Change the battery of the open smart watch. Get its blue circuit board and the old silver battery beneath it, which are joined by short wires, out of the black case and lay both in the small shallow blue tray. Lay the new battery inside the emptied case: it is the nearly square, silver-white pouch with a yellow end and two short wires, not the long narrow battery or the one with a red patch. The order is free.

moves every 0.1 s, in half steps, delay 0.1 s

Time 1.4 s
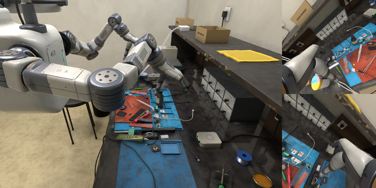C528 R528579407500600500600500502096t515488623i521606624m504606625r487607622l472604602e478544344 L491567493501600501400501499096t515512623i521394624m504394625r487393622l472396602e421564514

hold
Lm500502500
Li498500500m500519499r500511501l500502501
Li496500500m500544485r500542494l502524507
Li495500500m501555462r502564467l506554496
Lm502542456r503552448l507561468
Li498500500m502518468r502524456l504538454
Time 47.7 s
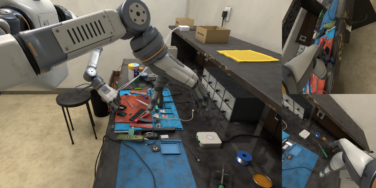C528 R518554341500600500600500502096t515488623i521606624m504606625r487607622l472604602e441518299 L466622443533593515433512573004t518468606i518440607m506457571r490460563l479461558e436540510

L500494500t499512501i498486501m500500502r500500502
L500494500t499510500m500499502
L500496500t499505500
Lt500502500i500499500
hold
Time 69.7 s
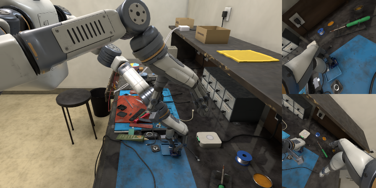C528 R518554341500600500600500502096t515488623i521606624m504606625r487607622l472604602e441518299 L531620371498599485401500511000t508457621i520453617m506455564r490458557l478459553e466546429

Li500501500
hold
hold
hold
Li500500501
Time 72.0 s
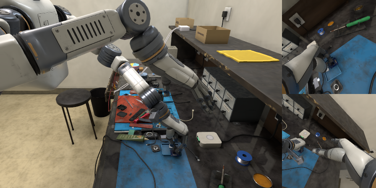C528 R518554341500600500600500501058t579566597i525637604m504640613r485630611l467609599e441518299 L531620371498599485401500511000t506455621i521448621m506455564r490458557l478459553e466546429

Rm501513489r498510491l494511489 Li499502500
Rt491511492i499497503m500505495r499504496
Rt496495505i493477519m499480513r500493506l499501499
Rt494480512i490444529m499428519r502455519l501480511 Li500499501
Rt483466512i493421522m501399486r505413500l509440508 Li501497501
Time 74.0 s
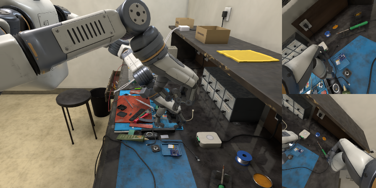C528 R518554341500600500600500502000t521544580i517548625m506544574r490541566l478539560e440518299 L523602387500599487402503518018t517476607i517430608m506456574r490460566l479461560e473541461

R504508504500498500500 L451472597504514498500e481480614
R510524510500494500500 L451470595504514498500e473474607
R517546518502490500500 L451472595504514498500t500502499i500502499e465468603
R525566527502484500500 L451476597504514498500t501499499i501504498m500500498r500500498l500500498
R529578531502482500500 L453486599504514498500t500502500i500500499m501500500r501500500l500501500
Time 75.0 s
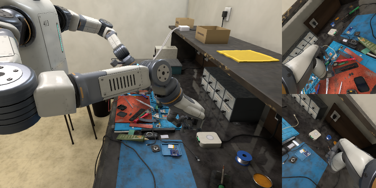C528 R529584353499600503597501525000t521544580i517548625m506544574r490541566l478539560e450528306 L500596438505600492409508541015t517475606i517432608m506457574r490460566l478461559e447530508

R529580533502484500500 L461522601502514498500
R525582531502488498500 L459522601500514498500
R519572525500494498500 L463520593500512496500
R512552518500498500500 L472516575502510496500
R508534512 L476516559502508498500
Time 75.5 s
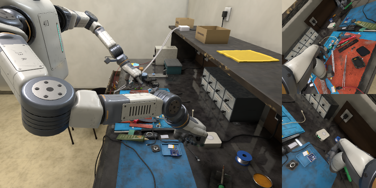C528 R536604361498600505594501535000t521544580i517548625m506544574r490541566l478539560e457538316 L489601464508599493415511551015t517474606i517431608m506457574r490460566l478461560e424521519

R506528510 L478516555502508498500
R502522506 L485514544
R502516504 L489514530
R502512502 L489516522500502500500
R502510504 L491516522
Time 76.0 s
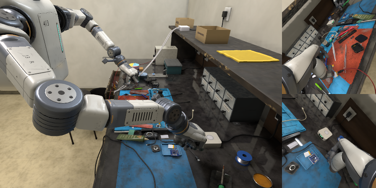C528 R537611363498600505594500535000t521544580i517548625m506544574r490541566l478539560e459542320 L485606477509599493418512555015t517474606i517431608m506457574r490460566l478461560e417518520

R502510504 L493516522
R502508504 L493516522
L493518520
Re500498498 L493518520e500504500
L496510514
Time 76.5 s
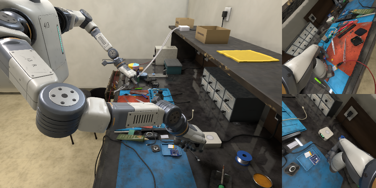C528 R537613363498600505594501535000t521544580i517548625m506544574r490541566l478539560e460543320 L483610482509599493418512556015t517474606i517431608m506457574r490460566l478461560e416519520

hold
hold
hold
L498500500
R500502500
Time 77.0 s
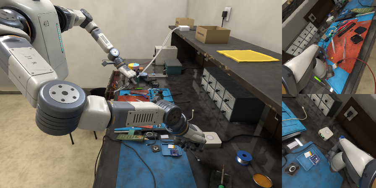C528 R537612363498600505594500535000t521544580i517548625m506544574r490541566l478539560e460542321 L483611483509599493418512556015t517474606i517431608m506457574r490460566l478461560e417519520

R498508500
R496512500
R496512502
R498512502
R498512502
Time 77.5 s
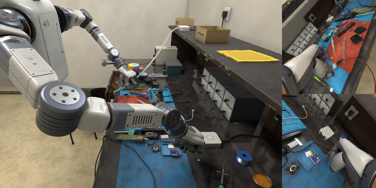C528 R537615364498600505594500535000t521544580i517548625m506544574r490541566l478539560e460543321 L483611483509599493418512556015t517474606i517431608m506457574r490460566l478461560e417519520

R498512502
R498512502
R498512500
R498510500
R498510500
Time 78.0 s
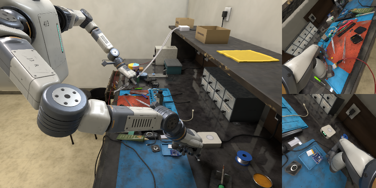C528 R536618364498600505594500535000t521544580i517548625m506544574r490541566l478539560e459545322 L483611483509599493418512556015t517474606i517431608m506457574r490460566l478461560e417519520

R500512500
R500512500
R498512500
R498512500
R500512500
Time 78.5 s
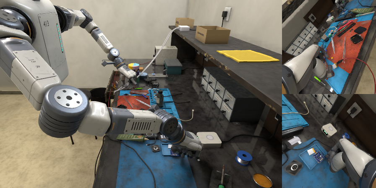C528 R536621364498600505594500535000t521544580i518548625m506544574r490541566l478539560e459546323 L483611483509599493418512556015t517474606i517431608m506457574r490460566l478461560e417519520

R502510502
R498500500
Ri499503501
hold
R500500500
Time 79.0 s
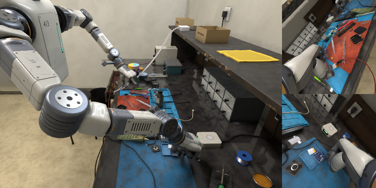C528 R536621364498600505594500535000t521544580i517548624m506544574r490541566l478539560e459546323 L483611483509599493418512556015t517474606i517431608m506457574r490460566l478461560e417519520

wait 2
R496498502
R492496504
R488496504
R486498502
R484500500i500499500
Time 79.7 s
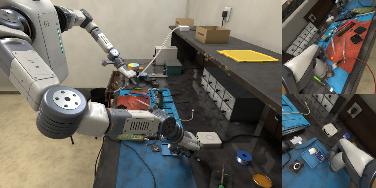C528 R534621365498600505594500535000t521544580i517549625m506544574r490541566l478539560e458546322 L483611483509599493418512556015t517474606i517431608m506457574r490460566l478461560e417519520

R484500502
R486500502
R486500500
R486500500
R486500500
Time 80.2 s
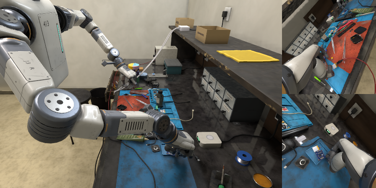C528 R530621365498600505594500535000t521544580i517548624m506544574r490541566l478539560e456546319 L483611483509599493418512556015t517474606i517431608m506457574r490460566l478461560e417519520

R486502502
R486502502
R490500500
hold
hold
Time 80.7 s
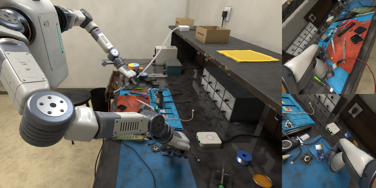C528 R526621365498600505594500535000t521544580i517548624m506544574r490541566l478539560e454546317 L483611483509599493418512556015t517474606i517431608m506457574r490460566l478461560e417519520

hold
R496500500
R492500500
R490500500
R490500502
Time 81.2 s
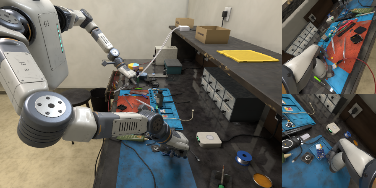C528 R525621365498600505594500535000t521544580i517548624m506544574r490541566l478539560e453546316 L483611483509599493418512556015t517474606i517431608m506457574r490460566l478461560e417519520

R490500502
R492500502
R494500502
hold
hold
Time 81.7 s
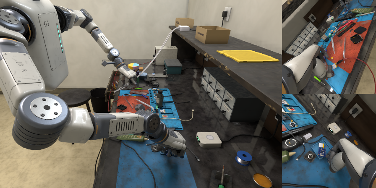C528 R523621365498600505594500535000t521544580i517548624m506544574r490541566l478539560e452546316 L483611483509599493418512556015t517474606i517431608m506457574r490460566l478461560e417519520

hold
hold
hold
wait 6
R498500502
R496498504
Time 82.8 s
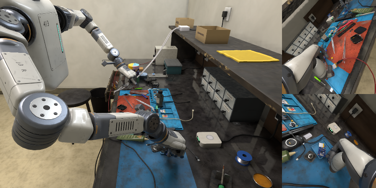C528 R523621365498600505594500535000t521544580i517548624m506544574r490541566l478539560e452546316 L483611483509599493418512556015t517474606i517431608m506457574r490460566l478461560e417519520

R496498506
R496498506
R494498508
R494498506
R496498506
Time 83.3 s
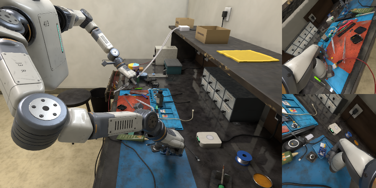C528 R522620367498600505594500535000t521544580i517548624m506544574r490541566l478539560e451547315 L483611483509599493418512556015t517474606i517431608m506457574r490460566l478461560e417519520

R496498506
hold
R498500502
hold
R500502500
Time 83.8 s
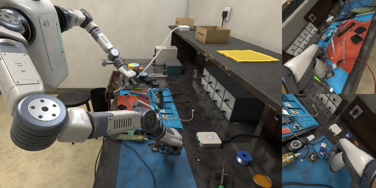C528 R521620368498600505594500535000t521544580i517548624m506544574r490541566l478539560e451547315 L483611483509599493418512556015t517474606i517431608m506457574r490460566l478461560e417519520

hold
hold
hold
hold
hold
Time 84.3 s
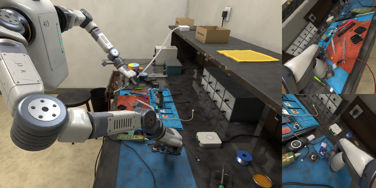C528 R521620368498600505594500535000t521544580i517548624m506544574r490541566l478539560e451547315 L483611483509599493418512556015t517474606i517431608m506457574r490460566l478461560e417519520

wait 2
R500498500
R500498502
R498498504
R498498506
R498500508
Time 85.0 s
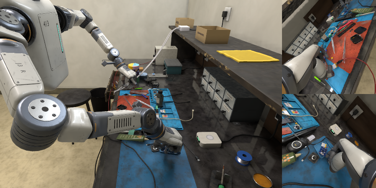C528 R521619368498600505594500535000t521544580i517548624m506544574r490541566l478539560e451547315 L483611483509599493418512556015t517474606i517431608m506457574r490460566l478461560e417519520

R498500508
R498500506
hold
hold
hold
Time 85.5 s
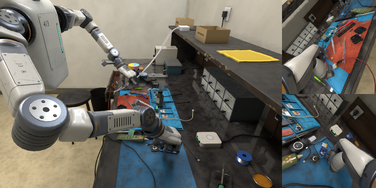C528 R521619370498600505594500535000t521544580i517548624m506544574r490541566l478539560e451547316 L483611483509599493418512556015t517474606i517431608m506457574r490460566l478461560e417519520

R504500502
R506500504
R506500504
R506500504
R508500504
R506500504
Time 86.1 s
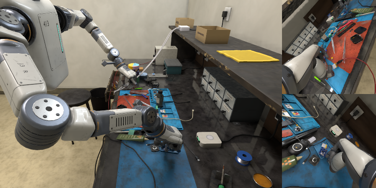C528 R522619371498600505594500535000t521544580i517547624m506544574r490541566l478539560e453547317 L483611483509599493418512556015t517474606i517431608m506457574r490460566l478461560e417519520

R504500504
hold
hold
hold
hold
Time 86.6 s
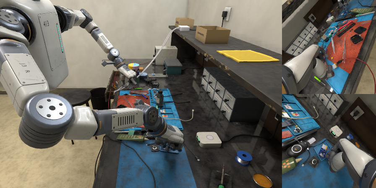C528 R523619371498600505594500535000t521544580i517547624m506544574r490541566l478539560e453548318 L483611483509599493418512556015t517474606i517431608m506457574r490460566l478461560e417519520

hold
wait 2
R500478496 L500508500
R498452492 L500518502500498500500
R495432476 L500522502
R489426456500504500500 L500522502500498498500
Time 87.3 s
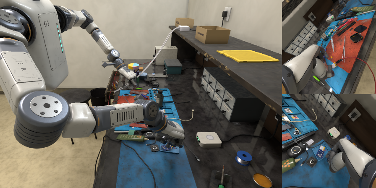C528 R522613370498600505594500535000t521544580i517547624m506544574r490541566l478539560e453545316 L483613483509599493417511555015t517474606i517431608m506457574r490460566l478461560e418520520

R486432434502506500500 L500522502
R482444415502508500500 L500520502500498498500
R479452407502510502500 L500512502
R478452409504510502500
R478454411504508500500 L500500500
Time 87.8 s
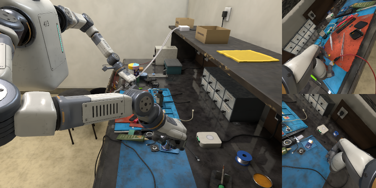C528 R517595347498600507596500527000t521544580i517547624m506544574r490541566l478539560e440530300 L483618484510599494417512554015t517474606i517431608m506457574r490460566l478461560e417524520

R480456413502508500500
R484464428
R487474450500504502500
R495488474
R498496490500502500500
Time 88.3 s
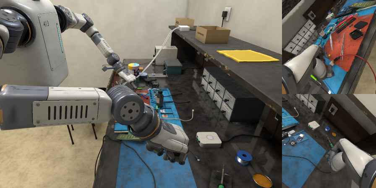C528 R514587331498600508597500523000t521544580i517547624m506544574r490541566l478539560e430523296 L483618484510599494417512554015t517474606i517431608m506457574r490460566l478461560e417524520

R500500498
hold
hold
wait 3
Le494504500
hold
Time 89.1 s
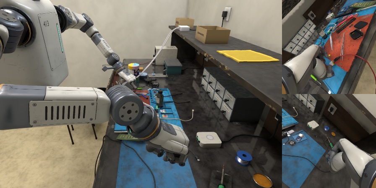C528 R514587330499600508597500522000t521544580i517547624m506544574r490541566l478539560e430523295 L483618484511599494417512554015t517474606i517431608m506457574r490460566l478461560e417525519

Le490506500
hold
Le488508500
hold
Le490512498
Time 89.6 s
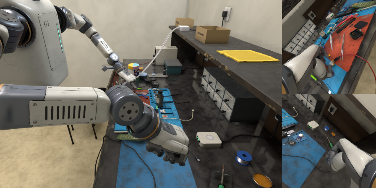C528 R514587330499600508597500522000t521544580i517547624m506544574r490541566l478539560e430523295 L483618484510599494417512554015t517474606i517431608m506457574r490460566l478461560e415526519

hold
L498502500e486512498
Le484520496
Le480520495
Le478522493
